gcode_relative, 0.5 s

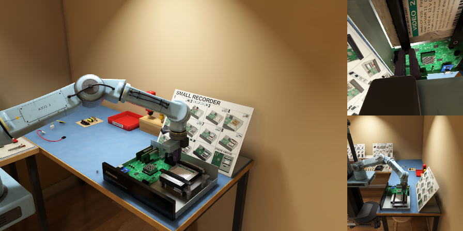R 661 -334 88, 0 -1 -100, -100 1 0, 8. Base. Camera -117 -935 656, 72 58 -37, 63 -78 2

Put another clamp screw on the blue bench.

G91 G1 X-1.0 Y1.3 Z9.1 A0.0 B-0.3 C7.7 S0.0
